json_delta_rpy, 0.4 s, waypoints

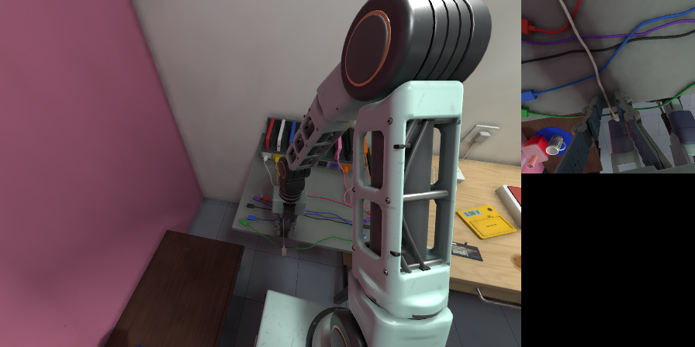R 327 153 23, -14 -2 -99, 14 -99 0, 24. Base. Camera -5 154 696, 63 16 -76, 24 -97 0

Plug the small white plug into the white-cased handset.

{"arm": {"position": {"x": 0.8, "y": 0.6, "z": -0.8}, "rotation": {"roll": 0.0, "pitch": -0.1, "yaw": 0.0}, "grip": 0.10}, "base": {"forward": 0.4, "left": 0.1, "turn_left": 0.0}}
